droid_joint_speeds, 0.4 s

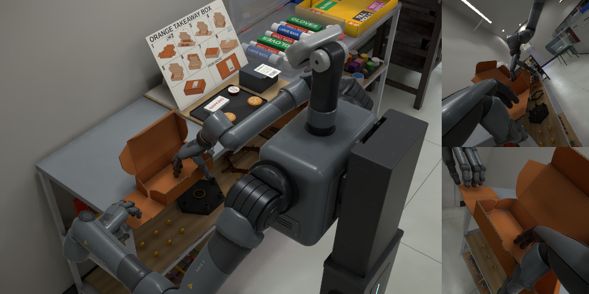R joints 49 53 -76 120 32 -62 65, 499 -47 824, -10 -3 -100, 92 39 -10, 90, tips 17 -6 124, 28 100 124, 6 101 125, -17 100 122. L joints 7 38 -1 92 104 -78 -77, 505 226 815, 11 -52 -85, -18 83 -53, 50, tips 17 -14 124, 27 -80 124, 6 -80 125, -16 -80 121. Torso joints 638. Base. Camera -379 865 2002, 49 -59 -65, -78 -62 -2

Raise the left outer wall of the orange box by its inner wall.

[0.00, 0.00, 0.00, 0.00, 0.00, 0.00, 0.00, 0.01, 0.000, 0.000, 0.000, 0.000, 0.000, 0.000, 0.000, 0.000, 0.000, 0.000, 0.000, 0.000, 0.03, -0.03, -0.10, 0.20, -0.09, 0.07, 0.19, 0.48, 0.000, 0.000, 0.000, 0.000, 0.000, 0.000, 0.000, 0.000, 0.000, 0.000, 0.000, 0.000, 0.000, 0.000, 0.000, 0.000]
